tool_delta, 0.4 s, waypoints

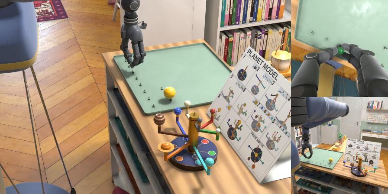R -64 983 1857, 1 100 0, 65 0 -76, 11, tips 0 -16 176, 15 16 178, -15 18 178. Base. Camera 1047, 0 53 85, 100 1 0

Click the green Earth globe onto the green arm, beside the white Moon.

R501503476500500500489t500508497i500494498m500494498 B500500500
